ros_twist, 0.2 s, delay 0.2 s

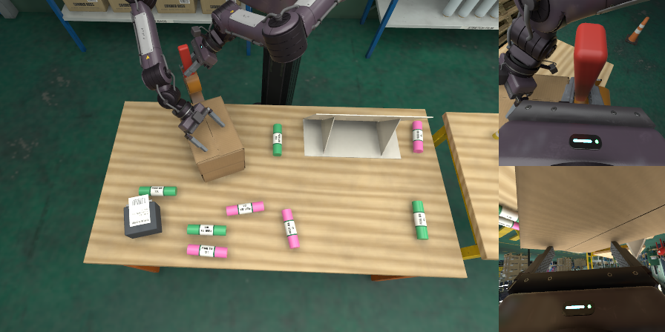R 504 18 209, -1 76 -65, -100 -2 0, 110. L 373 -165 334, 62 -49 -62, -61 -79 2, 22. Base. Camera 898 419 1153, -35 -21 -91, -51 86 -1

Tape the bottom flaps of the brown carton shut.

right_twist: {linear: {x: 0.000, y: 0.000, z: 0.000}, angular: {x: 0.00, y: 0.00, z: 0.00}}
right_gripper: {position: 0.110}
left_twist: {linear: {x: 0.001, y: 0.003, z: 0.053}, angular: {x: 0.01, y: -0.01, z: 0.01}}
left_gripper: {position: 0.000}
cmd_vel: {linear: {x: 0.000, y: 0.000}, angular: {z: 0.00}}
